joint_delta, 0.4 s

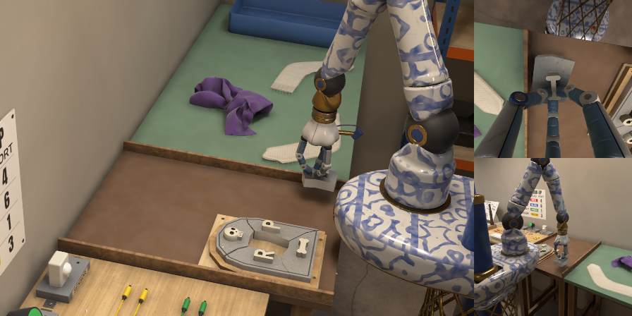R joints 36 22 1 142 -2 16 -101, 294 -162 85, 0 0 -100, 37 93 0, 7, tips 0 -9 146, 11 7 146, -12 7 146. Torso joints 580. Base. Camera 255 1440 1083, 13 -84 -53, -98 -20 9

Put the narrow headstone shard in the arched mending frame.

R407465495500509538597493t500508496i490494494m510494495 B500500500
